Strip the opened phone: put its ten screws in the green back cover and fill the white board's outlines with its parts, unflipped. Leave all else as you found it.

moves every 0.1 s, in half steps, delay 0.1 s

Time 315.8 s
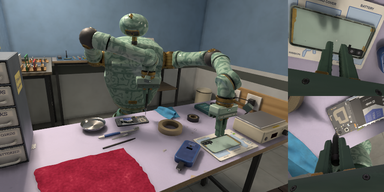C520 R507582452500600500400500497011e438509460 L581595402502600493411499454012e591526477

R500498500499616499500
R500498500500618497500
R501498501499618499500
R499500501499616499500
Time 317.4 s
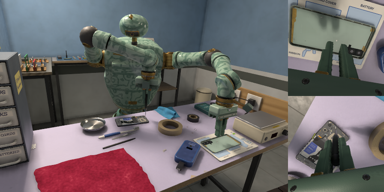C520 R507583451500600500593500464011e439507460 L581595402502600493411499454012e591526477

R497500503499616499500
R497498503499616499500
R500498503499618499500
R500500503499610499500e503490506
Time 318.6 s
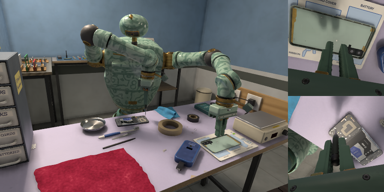C520 R507583452500600500479500402011e439506461 L581595402502600493411499454012e591526477

R500506500
hold
hold
hold
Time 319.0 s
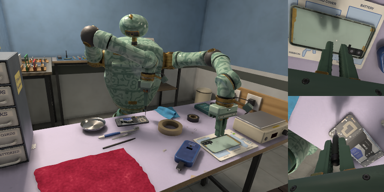C520 R507585452499600500479500402011e440506461 L581595403502600493411499454012e591526477

R500502500500482500500
R500504500500464500500
R500504500500444500500
R500504500500426500500
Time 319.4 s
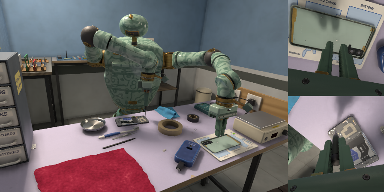C520 R507585452499600500497500400011e440507461 L581595403502600493411499454012e591526477

R500504500500408500500
R500504500500396500500
R500504500501390501500
R501502501501388501500
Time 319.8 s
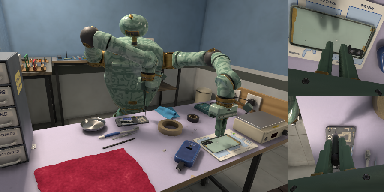C520 R507585452500600500563500422011e439507460 L581595403502600493411499454012e591526477

R501502501501388501500
R501502501500390500500
R501502501500390500500
R501502501501388501500
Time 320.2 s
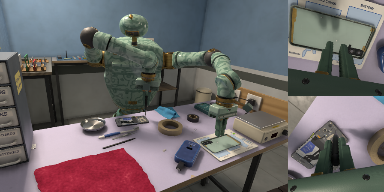C520 R507585452500600499600500494011e439508460 L581595403502600493411499454012e591526477

R501502501501388501500
R501502501501388501500
R501502501503388500500
R500502503503388500500
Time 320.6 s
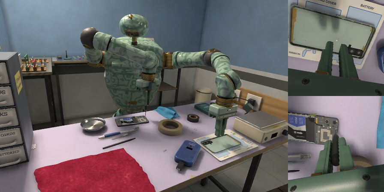C520 R507585452499600500571501570011e439509460 L581595403502600493411499454012e591526477

R500502503500390500500
R500502503500390500500
R500502503501388501500
R500502503501388501500
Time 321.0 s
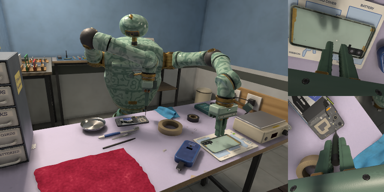C520 R507585452500600500496500600011e439509460 L581595403502600493411499454012e591526477

R499502501501390501500
R499502501501388501500
R499502501501388501500
R499502501501388501500
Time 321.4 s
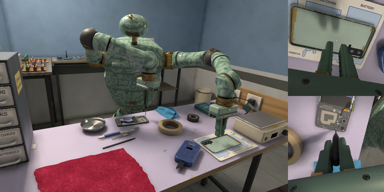C520 R507585452500600500423500564011e439509459 L581595403502600493411499454012e591526477

R499502501501390501500
R499502501501390501500
R499502501501390501500
R499502501501388501500
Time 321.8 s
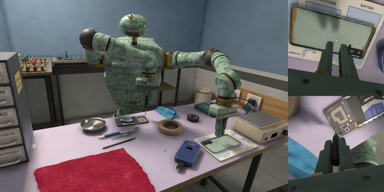C520 R507585452500600500401500487011e438509459 L581595403502600493411499454012e591526477

R500502500501388501500
R500502500500396500500
R500502500500436500500
R500502500500476500500
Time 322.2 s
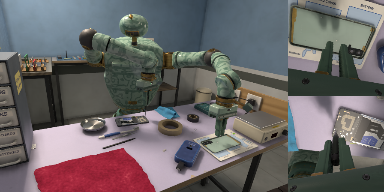C520 R507585452500600500437500422011e438510459 L581595403502600493411499454012e591526477

hold
hold
R500496503
R500492503500502500500
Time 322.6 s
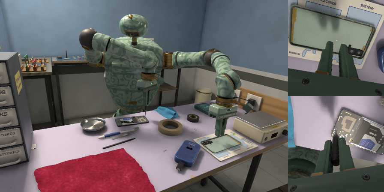C520 R507585452500600500441500419011e438510459 L581595403502600493411499454012e591526477

R499490501500514500500
R499490501499530499500
R501492501499566499500
R501494501499600499500e504492504
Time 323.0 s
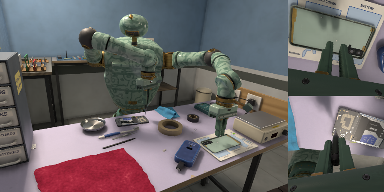C520 R507583452500600500428500431011e438509459 L581595402502600493411499454012e591526477

R501496501499614499500
R500498503499616499500
R501500501500616497500
R501500501500616497500
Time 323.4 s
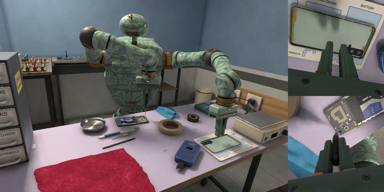C520 R507582452500600500400500510011e438508460 L581595402502600493411499454012e591525477

R501498501499616499500
R500498500499616499500
R500500500499616499500e501492504
R500500500499616499500
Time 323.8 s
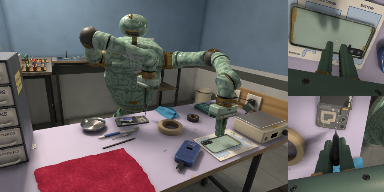C520 R507582452500600500444500583011e438508460 L581595402502600493411499454012e591525477

R501498501499618499500
R500498500499616499500
R499498499499616499500
R499498499499618499500
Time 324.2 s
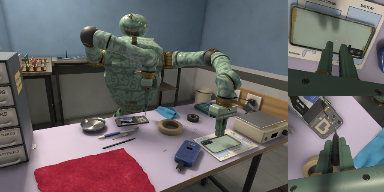C520 R507583452500600500528500596011e439507460 L581595402502600493411499454012e591525477

R499500501499618499500
R499500501499616499500
R497498500499616499500
R497498500499618499500e503490506
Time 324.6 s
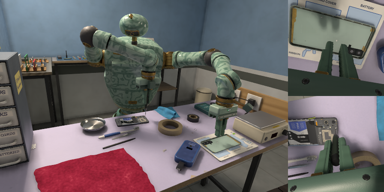C520 R507583452500600500592500539011e439507461 L581595402502600493411499454012e591525477

R499500501499616499500
R500500503500616500500
R499498501500616497500
R497498503499616499500
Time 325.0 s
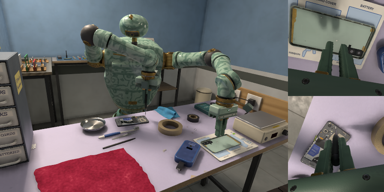C520 R507583452500600500588500453011e439505461 L581595402502600493411499454012e591526477

R497498503499618499500
R500500503499618499500
R500500503499616499500
R500498503500608500500
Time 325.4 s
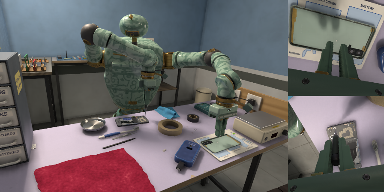C520 R507583452500600500520500402011e439504462 L581595402502600493411499454012e591526477

R500498503501568499500
hold
hold
R500498500
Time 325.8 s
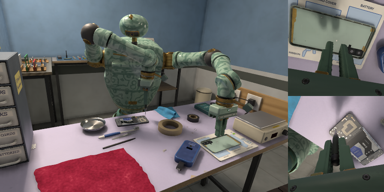C520 R507583452500600500479500402011e439504462 L581595402502600493411499454012e591526477

hold
R500504500
R501510501
R500510503
R499506501
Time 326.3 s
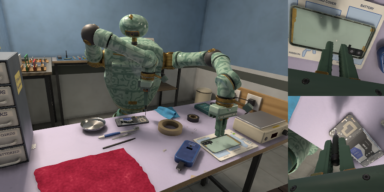C520 R507584452500600500479500402011e440505462 L581595402502600493411499454012e591526477

hold
R499502501499502501500
hold
hold
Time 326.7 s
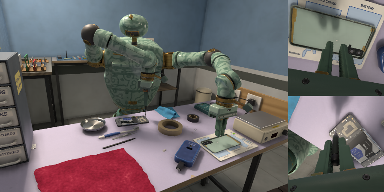C520 R507584452500600500479500402011e440505462 L581595403502600493411499454012e591526477

R499500499
R499498499
hold
hold
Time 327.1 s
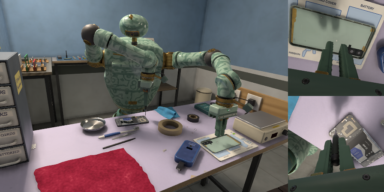C520 R507584452500600500479500402011e440505462 L581595402502600493411499454012e591526477

R500500503
R500502503
hold
hold
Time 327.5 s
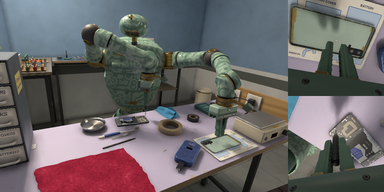C520 R507585452500600500479500402011e440505462 L581595402502600493411499454012e591526477

R500502500500482500500
R499504499500464500500
R499504499500444500500
R499504499501426501500
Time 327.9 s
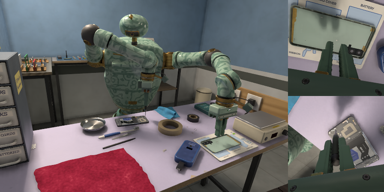C520 R507585452500600500497500400011e440505462 L581595403502600493411499454012e591526477

R500504500501408501500
R500504500500396500500
R500504500500390500500
R500504500501388501500
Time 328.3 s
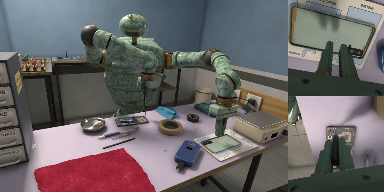C520 R507585452500600500563500422011e439506461 L581595403502600493411499454012e591526477

R501504499501390501500
R501504501500390500500
R501502501500388500500
R501502501501388501500
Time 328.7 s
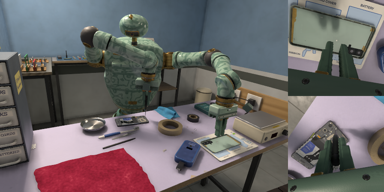C520 R507585451500600500600500494011e439507460 L581595403502600493411499454012e591526477

R501502501501388501500
R501502501500390500500
R501502501501388499500
R501502501503388500500
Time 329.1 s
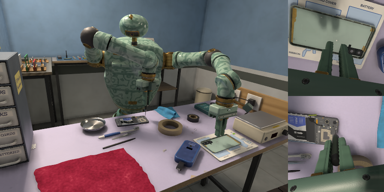C520 R507585452500600499572501570011e439508460 L581595403502600493411499454012e591526477

R501502501501388501500
R500502503500390500500e503500500
R500502503501390499500
R500502503503388500500
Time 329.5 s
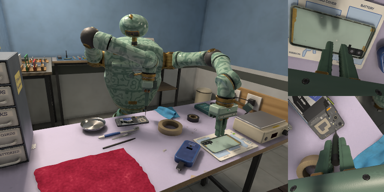C520 R507585452500600499497501600011e439508460 L581595403502600493411499454012e591526477

R500502503501388501500
R500502503501390501500
R499502501501388501500
R499502501503388500500
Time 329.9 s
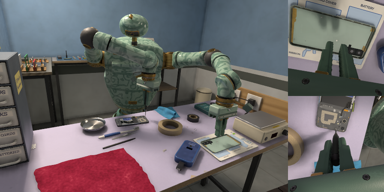C520 R507585452500600499424500565011e439508460 L581595403502600493411499454012e591526477

R499502501503390500500
R499502501501390501500
R499502501501388501500
R499502501501388501500
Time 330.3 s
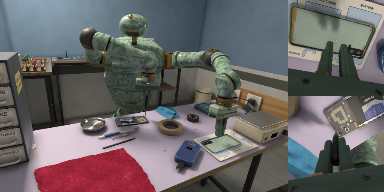C520 R507585452500600500401500487011e438509460 L581595403502600493411499454012e591526477

R499502501501388501500
R499502501500396500500
R499502501500436500500
R500502500500478500500
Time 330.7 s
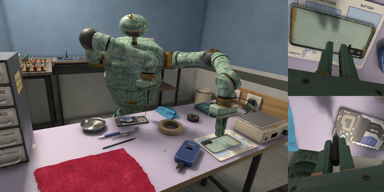C520 R507585452500600500438500422011e438509459 L581595403502600493411499454012e591526477

hold
hold
R499496501
R500492503
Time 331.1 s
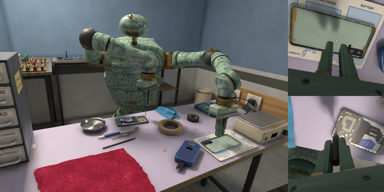C520 R507585452500600500441500419011e438509459 L581595403502600493411499454012e591526477

R501490501500512500500
R501490501500532500500
R501492501500564500500
R500494503499594499500e501492504
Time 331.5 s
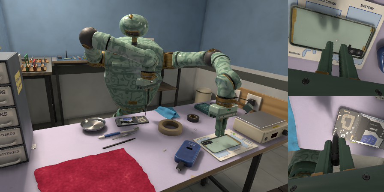C520 R507583452500600500428500431011e438508460 L581595402502600493411499454012e591526477

R499496501499606499500
R500498500499610499500
R501500501499612499500
R501500501499610499500
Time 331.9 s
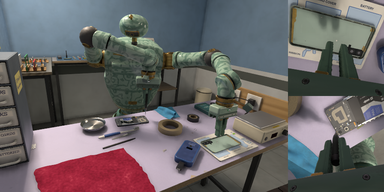C520 R507582452500600500400500505011e438507460 L581595402502600493411499454012e591526477

R501498501500610497500
R501498501500610497500
R500500500499610499500e505490506
R500500500499610499500
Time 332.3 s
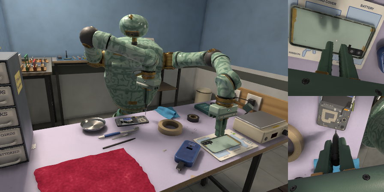C520 R507582452500600500436500577011e438508460 L581595402502600493411499454012e591526477

R500498500499610499500
R500498500499610499500
R500498500499610499500
R500498500499612499500
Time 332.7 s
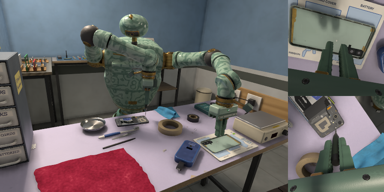C520 R508582452500600500515500599011e439506461 L581595402502600493411499454012e591526477

R497498500499612499500
R497500500499610499500
R499500501500610500500
R499498501500610500500
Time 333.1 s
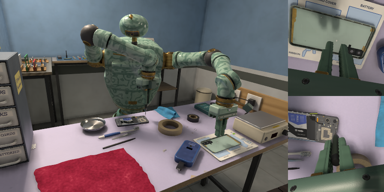C520 R507583451500600500583500555011e439505461 L581595402502600493411499454012e591526477

R499498501499610499500
R499500501499610499500
R499500501499612499500
R499498501499604499500
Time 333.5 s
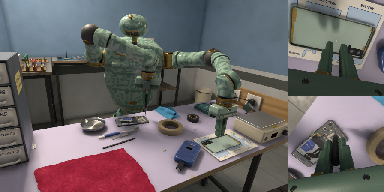C520 R507583451500600500597500475011e439505462 L581595402502600493411499454012e591526477

R499498501500564500500
R499498501500522500500
hold
hold
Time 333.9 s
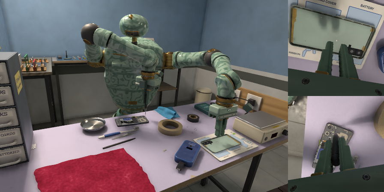C520 R507583451500600500580500440011e440504462 L581595402502600493411499454012e591526477

R501504501
R501510501
R500510503
R499506501
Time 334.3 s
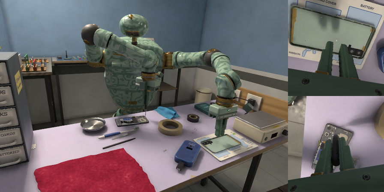C520 R507584451500600500580500440011e440505462 L581595402502600493411499454012e591526477

R499504501
hold
hold
R500502500
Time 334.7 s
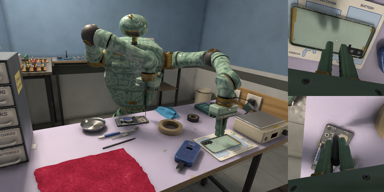C520 R507584452500600500580500440011e440505462 L581595403502600493411499454012e591526477

hold
R499498501
R499496501
hold
